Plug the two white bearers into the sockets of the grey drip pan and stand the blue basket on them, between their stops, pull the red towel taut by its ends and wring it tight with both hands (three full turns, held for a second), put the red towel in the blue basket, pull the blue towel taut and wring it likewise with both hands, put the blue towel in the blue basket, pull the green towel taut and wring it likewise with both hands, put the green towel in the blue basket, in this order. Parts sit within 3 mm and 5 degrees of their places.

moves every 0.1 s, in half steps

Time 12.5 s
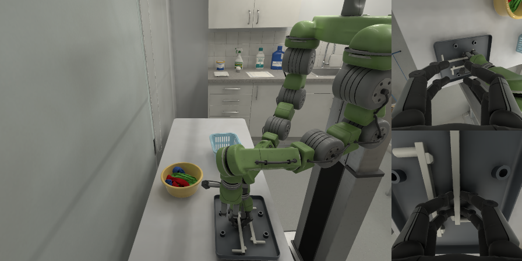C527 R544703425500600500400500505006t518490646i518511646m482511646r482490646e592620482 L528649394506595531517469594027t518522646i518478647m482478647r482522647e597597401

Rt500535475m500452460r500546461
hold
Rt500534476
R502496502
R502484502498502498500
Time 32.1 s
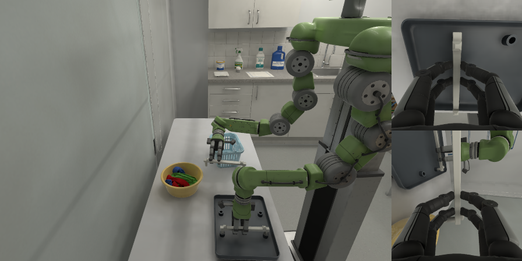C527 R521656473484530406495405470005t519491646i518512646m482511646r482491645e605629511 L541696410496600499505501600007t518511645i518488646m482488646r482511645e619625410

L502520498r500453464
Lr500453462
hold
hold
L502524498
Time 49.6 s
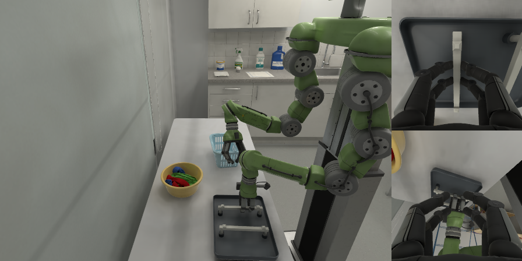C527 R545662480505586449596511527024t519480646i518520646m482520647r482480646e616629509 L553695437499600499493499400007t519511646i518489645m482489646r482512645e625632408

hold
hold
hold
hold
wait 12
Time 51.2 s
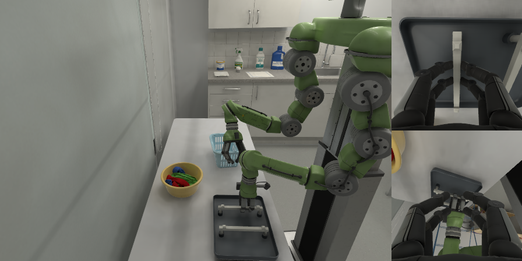C527 R545662480505586449596511527024t519480646i518520646m482520647r482480646e616629509 L553695437499600500493499400007t519511646i518489645m482489646r482512645e625632408

hold
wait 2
R496504518504508499500t500498500i500502500m500502500r500498500 Lt500470482i500542468m500544467r500458471
R488508539510516497500t500492500i500507500m500507500r500492500 L504502499t500487494i500521490m500521490r500480491
R480512568517528492500t500491500i500509500m500509500r500491500 Lt500501500i500500501m500500501r500500501
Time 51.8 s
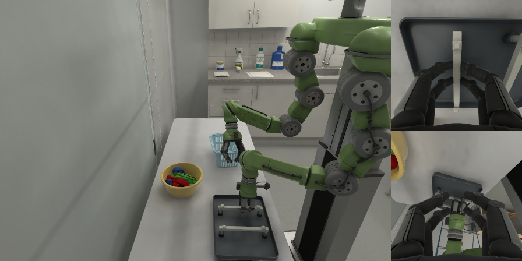C527 R544663484503587451597509522029t519478646i518522646m482522647r482478647e616629509 L553695437499600500493499400007t519512646i518488645m482489646r482512646e625632408

R475516591524538489500i500507500m500507500 L502498500t500501500i500499500m500499500r500501500
R475516608526546489500 L504490499t500501500i500499500m500499500r500501500
R476512616526550488500 L504478499t500501499i500499499m500499499r500501499
R479508620526554488500 L502460500t500504499i500497499m500496499r500503499
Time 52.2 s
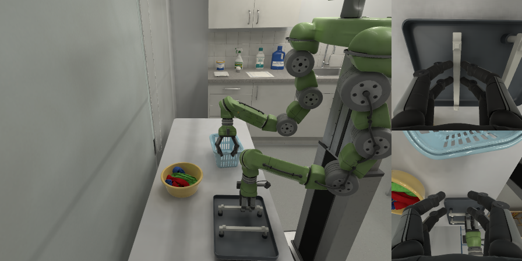C527 R539666503498593464600501496042t519471646i518529646m482529647r482471647e612628509 L553694437499600499493499400012t519514646i518486646m482486647r482515646e625632408

R485506623526556488500 L500450502t500511500i500489500m500488499r500510500
R490502626524558489500 L497450506502492500500t500513501i500486501m500485500r500513501
R495498624522560489500 L492450513504480503500t500510501r500511501
R499496625520564489500 L479444535507472505500
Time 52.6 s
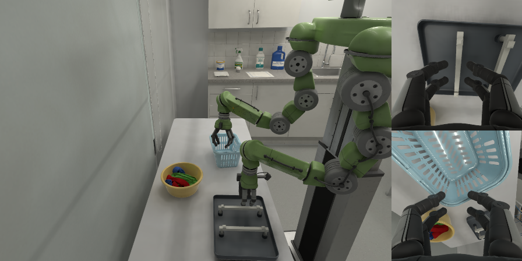C527 R535667530496598481589495455042t519471646i518529646m482529647r482471647e605627513 L553684438499600500498500400034t519525646i518476646m482475646r482524646e624631409

R501492625519566491500 L467440562512470504500t500502500i500497500r500503500
R506490626519568493500 L455456587512478500500
R511490623517570494500 L453476604512488498500t500501500
R518496618513574494500 L456488615511498495500
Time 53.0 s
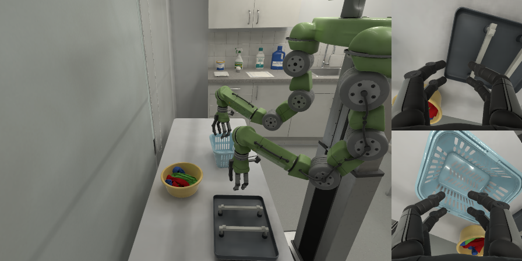C527 R536666560497600496552498415042t519471646i518529646m482529647r482471647e599625519 L543673456497600508516509402041t519529646i518471646m482471646r482529647e611630415

R523504606509572495500 L463492620509504493500
R523512580505560497500 L471492623507506493500
R519516551502542498500 L479492622505506493500
R511510522502522498500 L489488622505504491500
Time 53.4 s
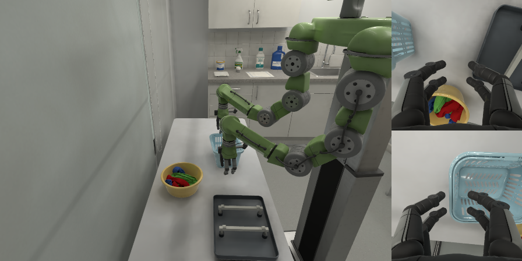C527 R540668577500600500514500401042t519471646i518529646m482529647r482471647e595624526 L537672479502599512515512402042t519529646i518471646m482471646r482529647e595626429

R505502505 L499480621506498485500
L510472618508492475500
L520470614508490473500
L534488606495498493500
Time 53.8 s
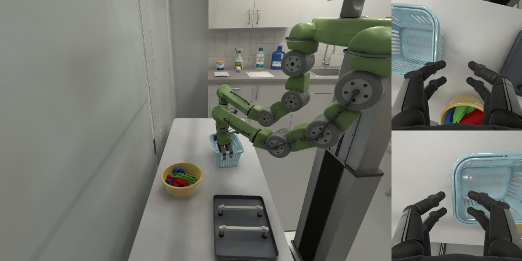C527 R541669579500600501508501400042t519471646i518529646m482529647r482471647e595624526 L537668505516598515519512403042t519529646i518471646m482471646r482529647e583616446

L541512595479512519500
L539518570477518531500
L528512542484518528500
L516506516492510517500
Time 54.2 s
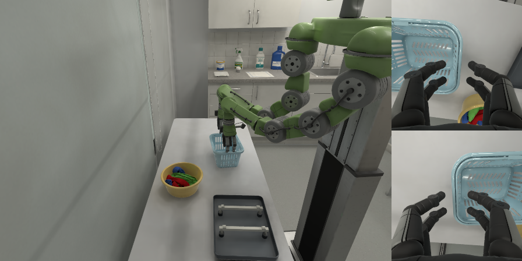C527 R541670579500600501508501400042t519471646i518529646m482529647r482471647e595624526 L545669524503600500510500400042t519529646i518471646m482471646r482529647e587610459

hold
L501500496502502502500
hold
L502500498
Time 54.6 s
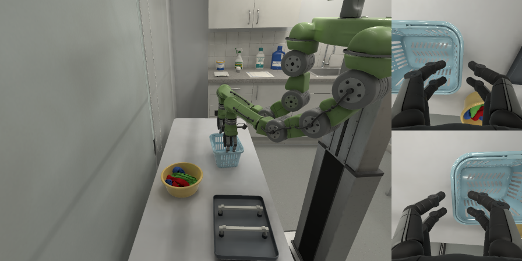C527 R541669578500600501508501400042t519471646i518529646m482529647r482471647e595624526 L545670524500600500508500400042t519529646i518471646m482471646r482529647e588610460

hold
hold
hold
R503496496 L503500496
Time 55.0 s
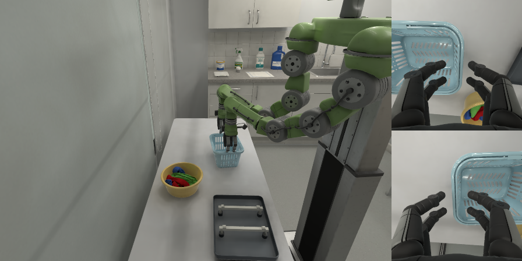C527 R541669579500600501508501400042t519471646i518529646m482529647r482471647e595624526 L545670525500600500507500400042t519529646i518471646m482471646r482529647e588610460

hold
hold
hold
R502518498 L504514499500498500500
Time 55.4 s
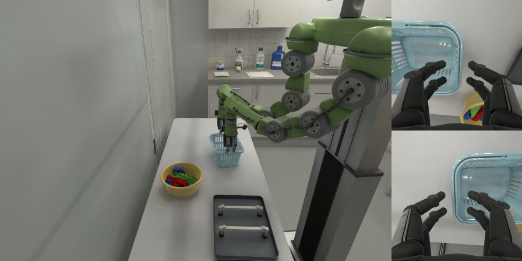C527 R541669578500600501508501400042t519471646i518529646m482529647r482471647e596624526 L545670524500600500507500400042t519529646i518471646m482471646r482529647e588610460

R502536498498500502500 L506530497
R502540498 L506536497500498500500
R502534500 L504532499
R502530498 L502528498
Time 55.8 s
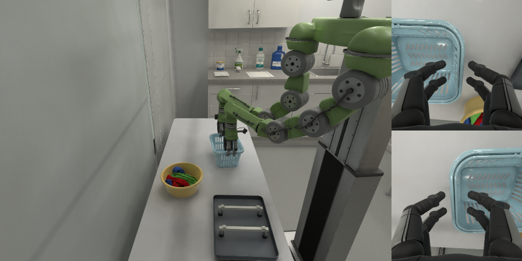C527 R541677578500600499508499400042t519471646i518529646m482529647r482471647e596626526 L546677524500600499509499400042t519529646i518471646m482471646r482529647e588611460

R502522498 L502522498
R502512498 L503512496
hold
hold
